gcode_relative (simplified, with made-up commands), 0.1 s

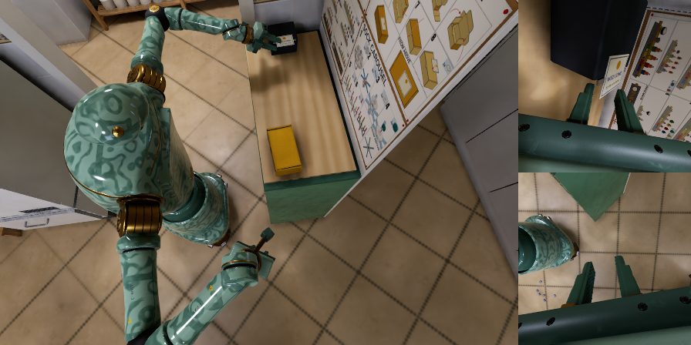R 417 -362 142, 15 21 -97, 85 -52 2, 30. L 594 486 95, 87 1 -49, 49 0 87, 31. Base. Camera 469 -402 911, -2 35 -93, 99 -12 -7

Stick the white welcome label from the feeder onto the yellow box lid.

T2 G91 G1 X0.6 Y-0.1 Z0.1 A0.0 B0.0 C0.0 S0.0
